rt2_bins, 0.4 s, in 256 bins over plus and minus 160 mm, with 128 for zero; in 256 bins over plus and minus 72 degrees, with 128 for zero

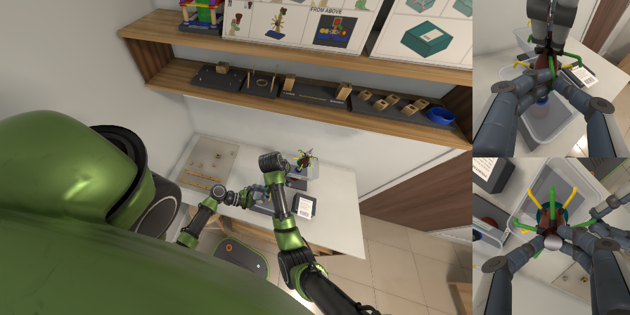R 483 26 295, 0 0 -100, -80 59 0, 14, tips 0 -15 144, 12 16 146, -12 16 146. L 415 57 266, 79 -48 -38, -49 -87 8, 0, tips 0 10 145, 12 -8 146, -12 -8 146. Base. Camera 94 35 1019, 48 26 -83, 48 -88 0

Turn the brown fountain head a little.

0 128 128 128 128 128 128 255 128 128 128 128 128 128 128 128 127 131 127 128 128 128 128 255 128 122 125 128 133 125 128 134 125 128 128 128
